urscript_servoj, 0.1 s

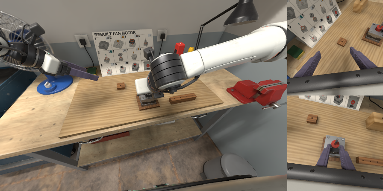R joints 111 29 -102 126 -115 82 94, 475 -76 1018, 62 2 -79, 9 -99 5, 31. L joints 64 55 -43 101 -95 73 -7, 578 204 1071, 49 -51 -70, -72 -69 0, 102. Torso joints 361. Base. Camera 150 -10 1331, 69 -9 -72, -12 -99 0
servoj([1.9293, 0.5096, -1.7877, 2.2012, -2.0117, 1.4270, 1.6425]) # right
rq_move(193) # right
servoj([1.1254, 0.9514, -0.7447, 1.7686, -1.6503, 1.2722, -0.1272]) # left
rq_move(52) # left
set_torso([0.361])
set_base([0.000, 0.000, 0.0000])

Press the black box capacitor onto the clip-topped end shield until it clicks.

servoj([1.9248, 0.5000, -1.7887, 2.1875, -2.0141, 1.4234, 1.6398]) # right
rq_move(255) # right
servoj([1.1253, 0.9507, -0.7449, 1.7663, -1.6500, 1.2721, -0.1288]) # left
set_base([0.000, 0.000, -0.0002])
